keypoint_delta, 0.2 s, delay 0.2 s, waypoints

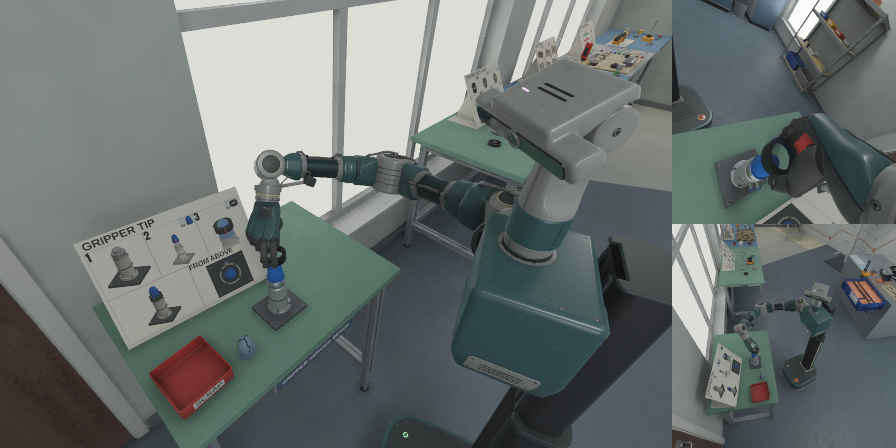R -149 626 649, 0 100 -1, -7 -1 -100, 51, tips 14 14 124, 24 80 126, 6 79 125, -10 43 56, -22 42 51. Base. Camera 844, 1 63 78, 100 -1 0

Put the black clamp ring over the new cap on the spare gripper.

R494543503500499485502500515t502524496i499487498m500489497r500500500l501499501 B500500500
